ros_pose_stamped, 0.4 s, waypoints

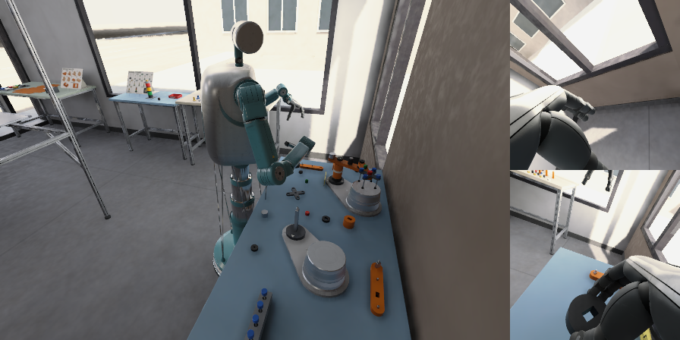R 299 -49 160, -28 25 -93, 65 76 1, 52, tips 15 12 124, 21 78 125, 4 79 125. L 447 386 253, 0 0 -100, -98 -20 0, 96, tips 15 12 123, 21 -106 124, 4 -106 125. Base. Camera -130 -1173 852, 15 84 -53, 98 -19 -3
right_pose: {position: {x: 0.2991, y: -0.0486, z: 0.1596}, orientation: {x: -0.339, y: -0.921, z: -0.069, w: 0.178}}
right_gripper: {position: 0.0517}
right_thumb: {thumb_x: 0.0151, thumb_y: 0.0116, thumb_z: 0.1244}
right_index: {index_x: 0.0208, index_y: 0.0780, index_z: 0.1251}
right_middle: {middle_x: 0.0042, middle_y: 0.0785, middle_z: 0.1252}
left_pose: {position: {x: 0.4473, y: 0.3863, z: 0.2534}, orientation: {x: -0.774, y: 0.633, z: 0.001, w: 0.001}}
left_gripper: {position: 0.0960}
left_thumb: {thumb_x: 0.0152, thumb_y: 0.0120, thumb_z: 0.1231}
left_index: {index_x: 0.0212, index_y: -0.1057, index_z: 0.1242}
left_middle: {middle_x: 0.0041, middle_y: -0.1062, middle_z: 0.1253}
base: {forward: 0.0000, left: 0.0000, turn_left: 0.000}

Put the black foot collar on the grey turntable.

right_pose: {position: {x: 0.3130, y: -0.1367, z: 0.2094}, orientation: {x: -0.283, y: -0.940, z: -0.057, w: 0.184}}
right_gripper: {position: 0.0362}
right_thumb: {thumb_x: 0.0161, thumb_y: 0.0274, thumb_z: 0.1226}
right_index: {index_x: 0.0203, index_y: 0.0666, index_z: 0.1234}
right_middle: {middle_x: 0.0044, middle_y: 0.0726, middle_z: 0.1242}
left_pose: {position: {x: 0.4472, y: 0.3863, z: 0.2535}, orientation: {x: -0.774, y: 0.633, z: 0.001, w: 0.001}}
